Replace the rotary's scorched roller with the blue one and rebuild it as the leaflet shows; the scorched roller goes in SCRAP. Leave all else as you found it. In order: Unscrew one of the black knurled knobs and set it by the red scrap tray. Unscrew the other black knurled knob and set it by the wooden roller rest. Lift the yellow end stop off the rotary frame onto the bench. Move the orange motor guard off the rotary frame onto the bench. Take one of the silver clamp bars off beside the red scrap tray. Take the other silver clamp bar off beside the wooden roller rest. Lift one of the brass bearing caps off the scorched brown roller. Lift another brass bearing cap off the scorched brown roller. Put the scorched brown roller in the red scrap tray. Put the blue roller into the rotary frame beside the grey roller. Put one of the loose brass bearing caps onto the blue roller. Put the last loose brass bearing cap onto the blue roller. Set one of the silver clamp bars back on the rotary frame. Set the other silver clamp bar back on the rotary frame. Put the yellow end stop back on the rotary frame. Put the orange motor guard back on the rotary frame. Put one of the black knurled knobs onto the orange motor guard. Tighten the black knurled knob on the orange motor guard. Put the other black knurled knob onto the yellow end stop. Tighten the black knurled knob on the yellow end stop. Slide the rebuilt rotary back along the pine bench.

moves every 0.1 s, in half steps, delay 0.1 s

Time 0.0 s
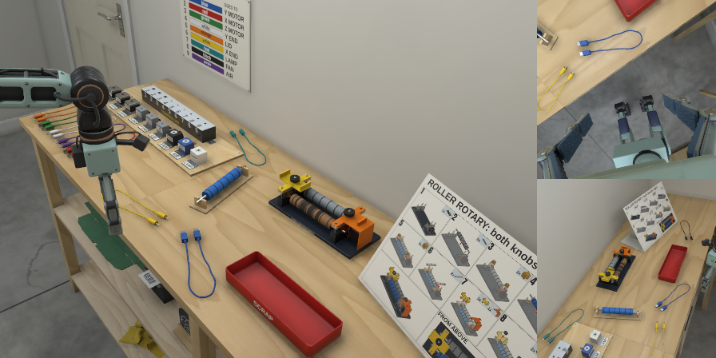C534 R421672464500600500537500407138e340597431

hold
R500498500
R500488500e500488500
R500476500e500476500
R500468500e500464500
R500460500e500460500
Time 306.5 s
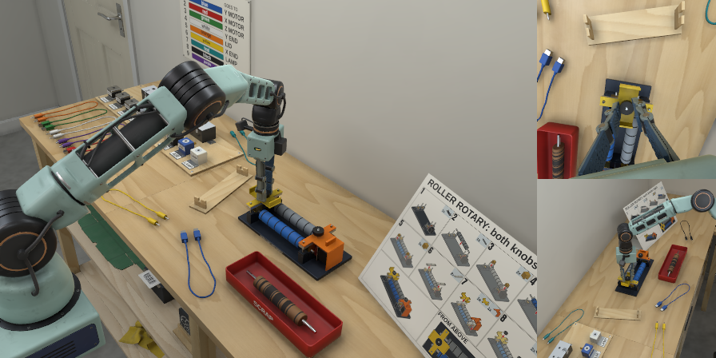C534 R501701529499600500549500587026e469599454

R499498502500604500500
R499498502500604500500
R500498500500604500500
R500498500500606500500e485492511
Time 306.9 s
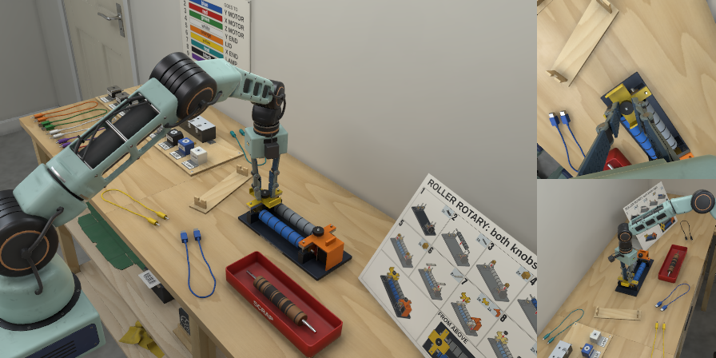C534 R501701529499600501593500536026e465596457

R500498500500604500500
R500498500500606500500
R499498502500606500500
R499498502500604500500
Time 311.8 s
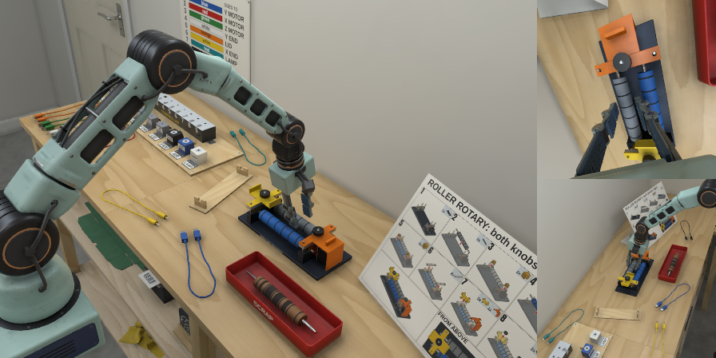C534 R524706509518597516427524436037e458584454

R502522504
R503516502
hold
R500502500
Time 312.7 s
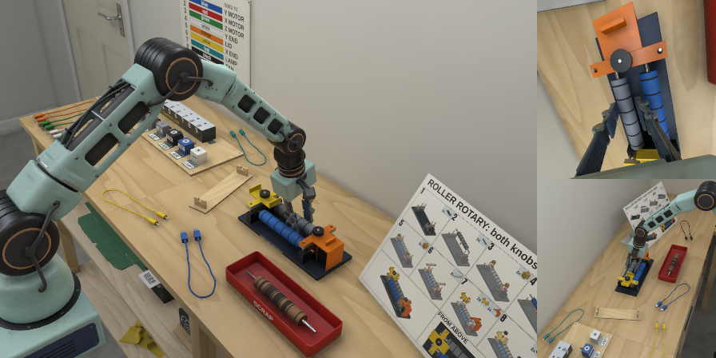C534 R525711510518597516427524436033e460588456

hold
hold
hold
hold
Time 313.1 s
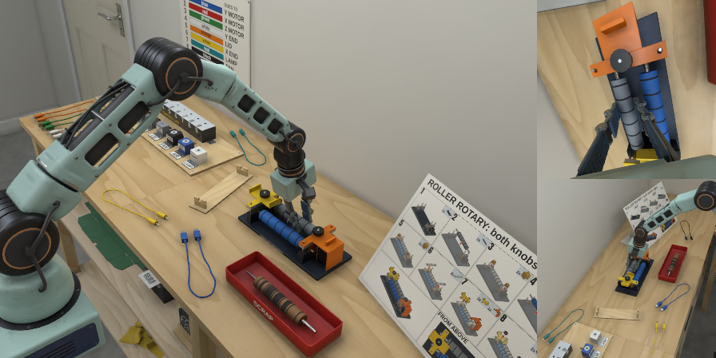C534 R525711510518597516427524436029e460588456

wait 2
R503494502
R507488505
R512486511
R519482518
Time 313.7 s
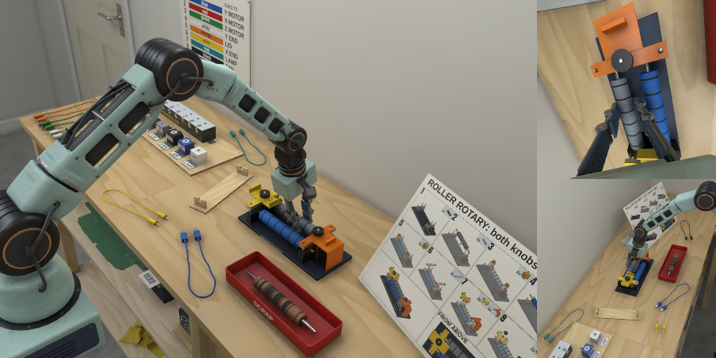C534 R525711510517597516427523436028e460589456

R529482528
R541482538
R551482545
R555482550
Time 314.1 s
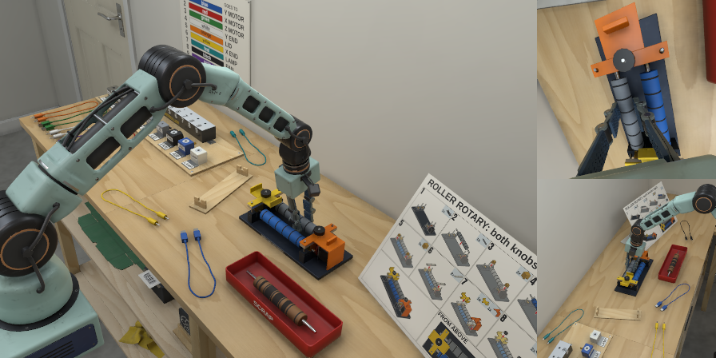C534 R526711512514598513426519435029e461593457

R553482549
R551480545
R553480546
R552480548
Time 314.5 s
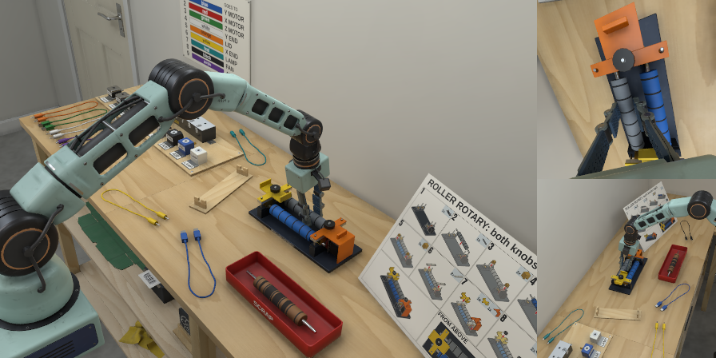C534 R532711517514598513427520435029e464600460

R552480548
R549480546
R546480542
R541480538
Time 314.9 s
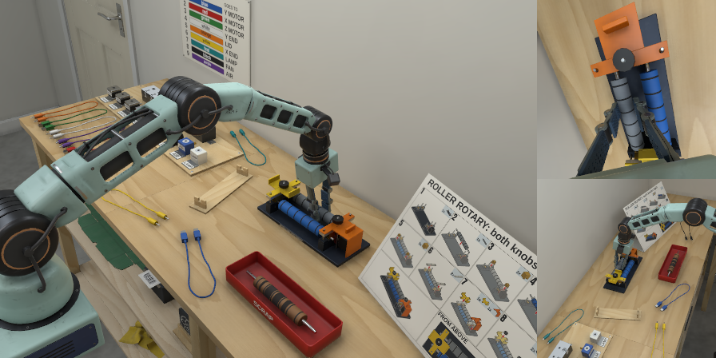C534 R538711523514598513426519435029e467609462

R538480533
R536480532
R529480528
hold
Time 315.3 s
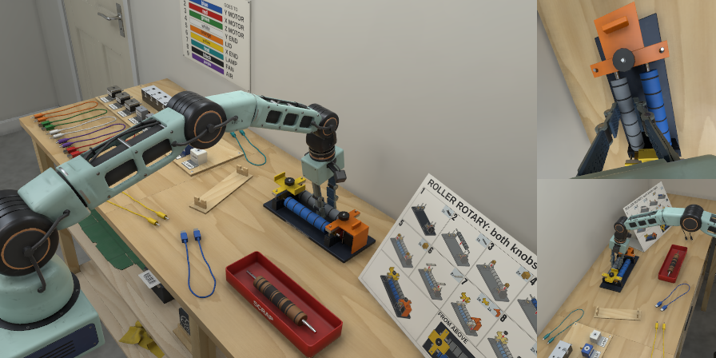C534 R542711526514598513427519435029e469617463

hold
hold
hold
R510484510
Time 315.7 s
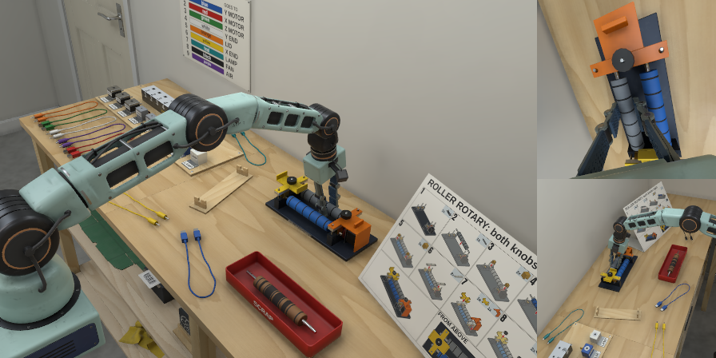C534 R544711528515598514427521435028e469618463

R507490507
R503494502
R500498500502502497510
R500500500501502498508
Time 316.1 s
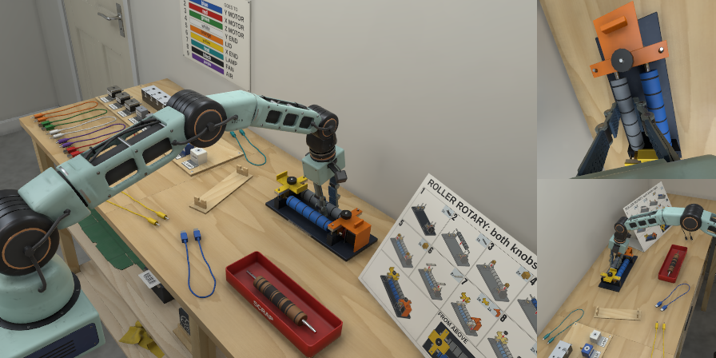C534 R544712528517597516427523435028e469615463

hold
hold
hold
hold
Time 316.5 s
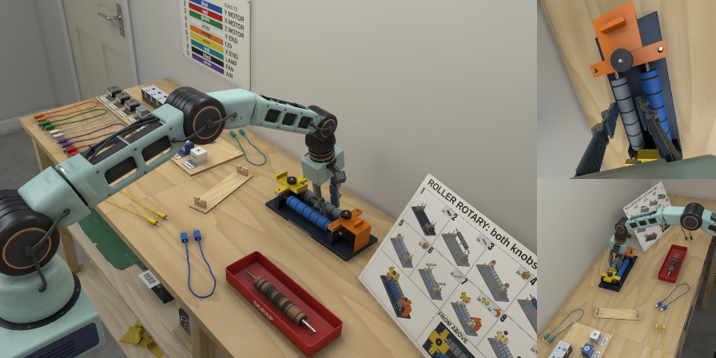C534 R544712528518597516427524436039e468614463

hold
hold
hold
R496474495
R490448490500500500533
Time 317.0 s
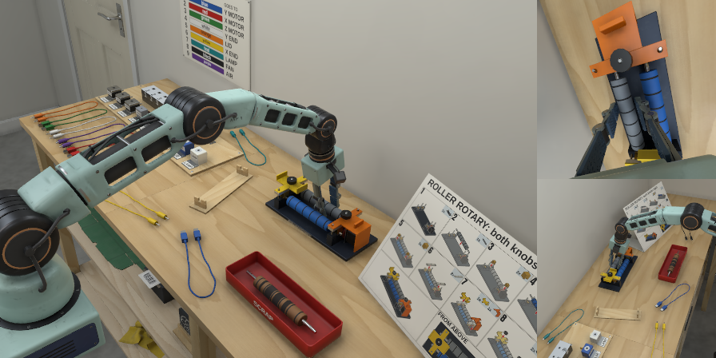C534 R544712528518597516427524436037e468614463

R485428487
R481422482500500500540
R471418472498500503540
R456416462495500507535
